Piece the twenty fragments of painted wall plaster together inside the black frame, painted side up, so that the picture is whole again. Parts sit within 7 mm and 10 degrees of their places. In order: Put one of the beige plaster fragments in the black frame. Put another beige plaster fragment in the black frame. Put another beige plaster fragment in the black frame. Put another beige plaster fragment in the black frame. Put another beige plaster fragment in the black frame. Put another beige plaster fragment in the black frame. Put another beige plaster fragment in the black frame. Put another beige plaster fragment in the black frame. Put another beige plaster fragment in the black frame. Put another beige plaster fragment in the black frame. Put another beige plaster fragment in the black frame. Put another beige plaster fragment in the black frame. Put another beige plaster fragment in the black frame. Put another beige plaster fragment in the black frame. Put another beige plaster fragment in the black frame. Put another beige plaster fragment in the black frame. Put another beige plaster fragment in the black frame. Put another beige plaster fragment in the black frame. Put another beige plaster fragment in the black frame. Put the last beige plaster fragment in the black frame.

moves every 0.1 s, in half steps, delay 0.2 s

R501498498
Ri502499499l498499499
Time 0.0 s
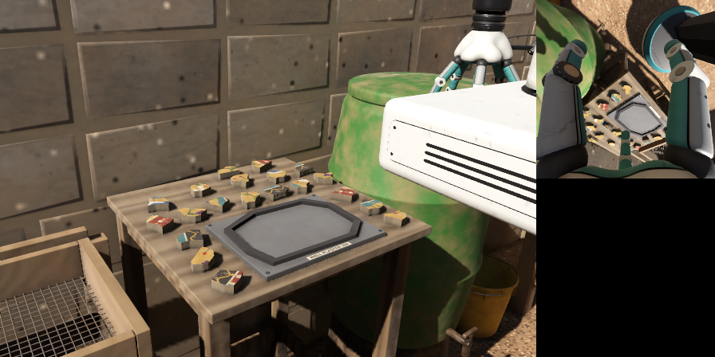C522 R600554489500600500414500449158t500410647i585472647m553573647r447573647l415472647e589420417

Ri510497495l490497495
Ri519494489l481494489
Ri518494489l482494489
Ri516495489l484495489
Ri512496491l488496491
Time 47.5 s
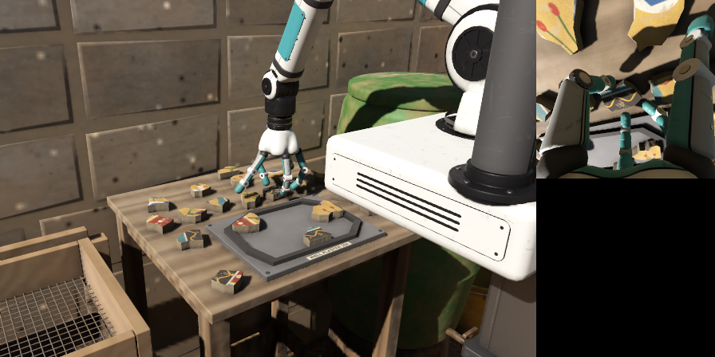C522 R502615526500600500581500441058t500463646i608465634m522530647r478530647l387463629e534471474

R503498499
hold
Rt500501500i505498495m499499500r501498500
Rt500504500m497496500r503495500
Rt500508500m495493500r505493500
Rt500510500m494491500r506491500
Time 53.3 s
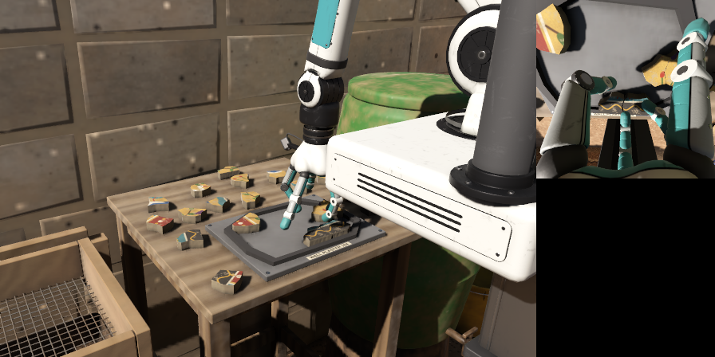C522 R514606475500600500599500487054t500465646i605466636m521528647r479528647l394466635e535448450

R395498525499408502500i504499497
R395498525499408502500i504499496l496499496
R395498525499408502500i504498496
R397498525499408502500i503499497
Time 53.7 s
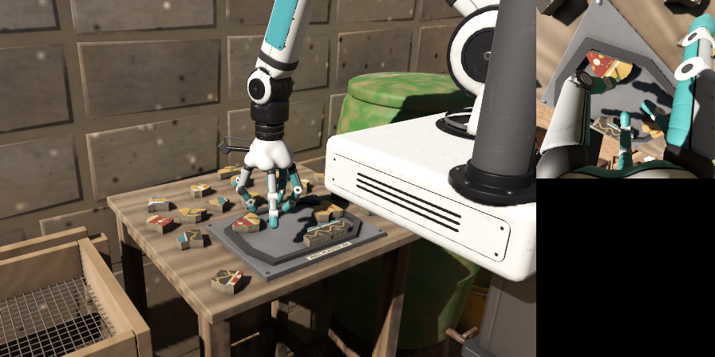C522 R490606481501600500584499554054t500465646i609465633m521528647r479528647l391465633e525454450

R397498525499408502500l498499498
R395498525499408502500
R398500523501410503500
R416512519501426503500l496499496
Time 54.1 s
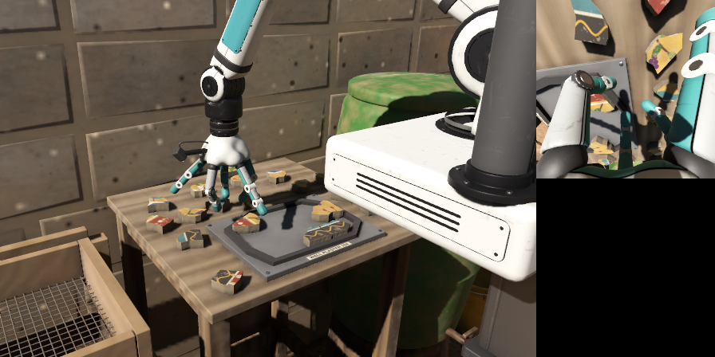C522 R467606487501600499530500595054t500465646i613464629m521528647r479528647l391465633e516463451

R441522514499444502500
R470516509499470502500
R491504503502490501500l498499498
hold
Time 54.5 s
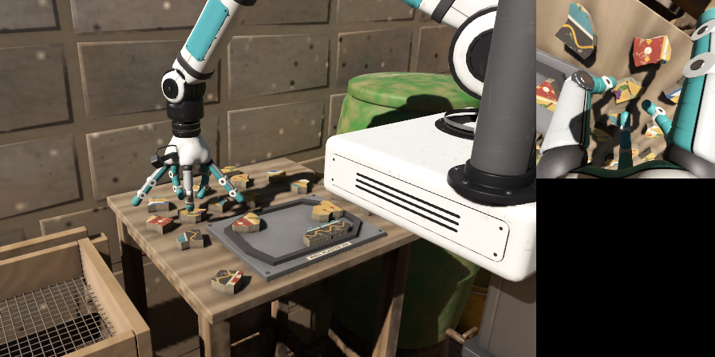C522 R450609491501600499481501598054t500465646i613464629m521528647r479528647l391465633e509473452

hold
Rl496499496
hold
R504496501
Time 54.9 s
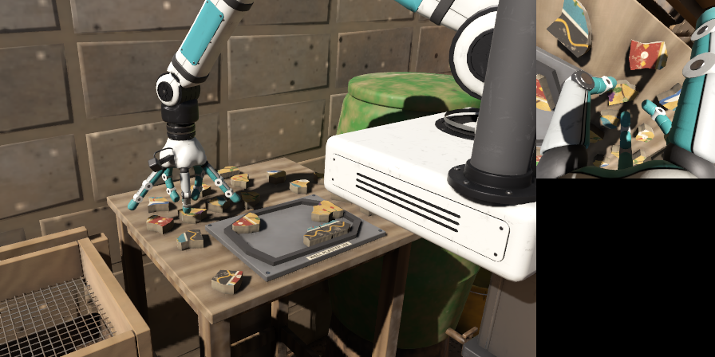C522 R450610491501600500479500598054t500465646i613464629m521528647r479528647l391465633e509473452

Rl498499498
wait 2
R504516499499504502500l496499496
R506532502499508502500
R504532501500506500500
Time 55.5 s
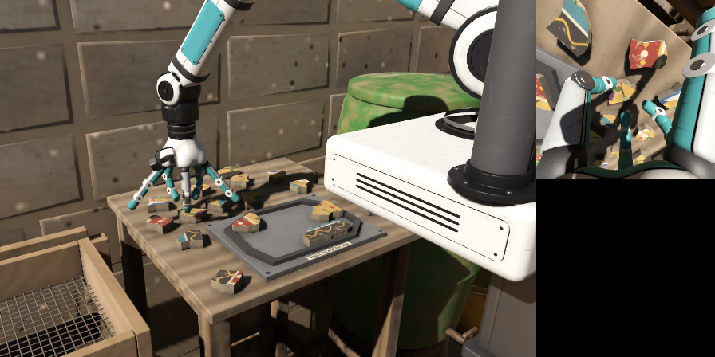C522 R450610491500600500479500598054t500465646i613464629m521528647r479528647l392465633e508474452

R503520499
R503508499
hold
hold
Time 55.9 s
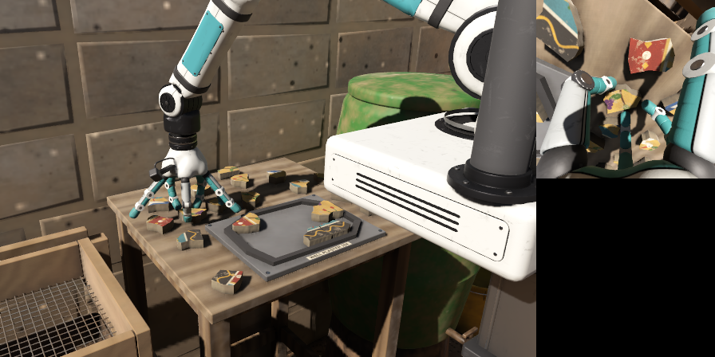C522 R450616491500600500483500599054t500465646i613464629m521528647r479528647l392465633e507477454

hold
Rt500503500m498497500r502497500l495498496
Rt500506500m496494500r504494500
Rt500509500m494492500r506492500
Rt500511500m493491500r507491500
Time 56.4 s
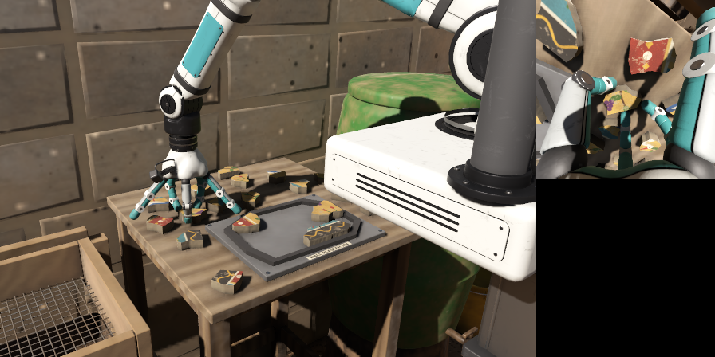C522 R450616491500600500483500599049t500468646i613464629m519526647r481526647l389464631e507477454

Rt500509500r507491500
Rt500502498i499500501m498498498r501498498l501500501
R503500499t500502497i495501505m498497497r501498497l505501504
Ri494502505l506502505
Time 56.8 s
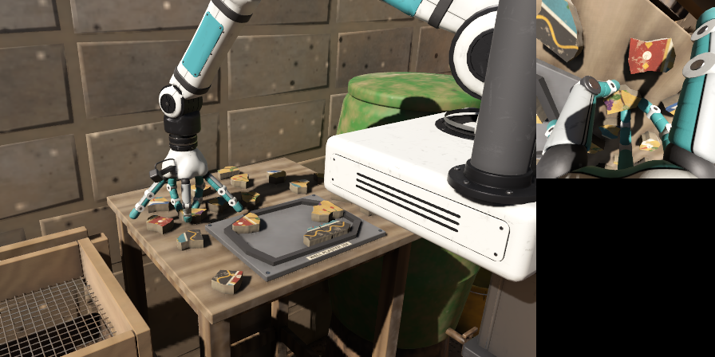C522 R450616491500600500483500599040t500472648i613464629m517523648r484522649l387464629e507477454

R503484499i495502505m499498498l506502505
R503460499i496501503m499498499l505502504
R516446503500502500500i496501503l505502504
R544450508500504500500
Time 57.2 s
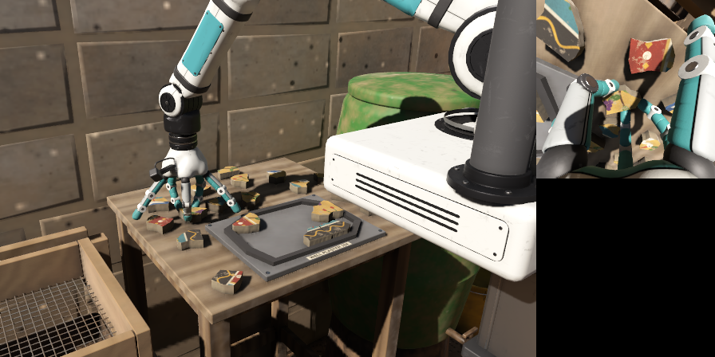C522 R450613491500600500483500599041t500471646i607465634m517523646r484522646l394465635e508475453

R576466512500506500500i497501502l503501502
R602482517500508500500
R616494517498510499500
R622498519498512499500
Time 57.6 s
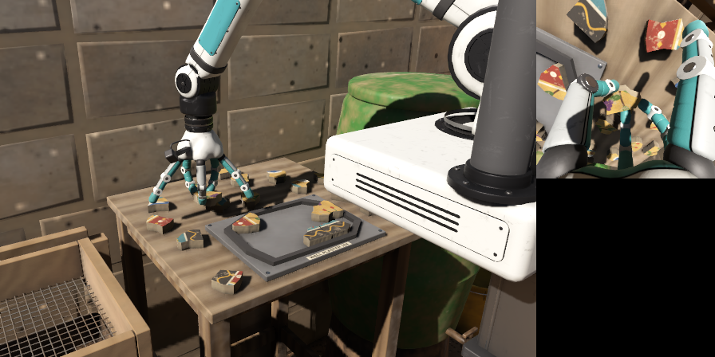C522 R464605494500600500487500599041t500471646i603466637m517523647r484522646l398467638e517464453

R622498519500512500500
R620498518501510498500
R620498518501510498500
R620498518500510500500
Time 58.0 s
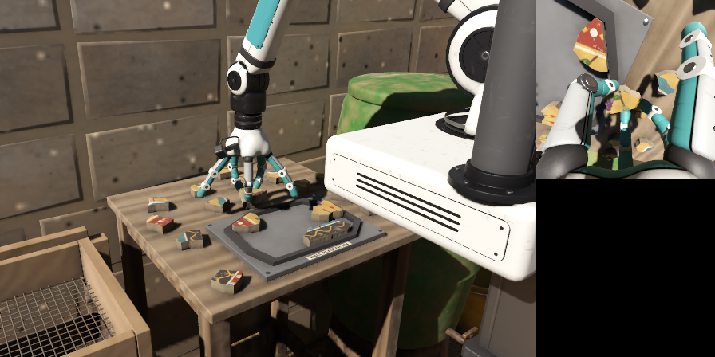C522 R491605498500600500496500600041t500471646i602467637m517523647r484522646l398467638e529457457

R608500516500510500500
R587504512501508498500
R556504508
R526502504501502498500i499500501m500497499r500498499
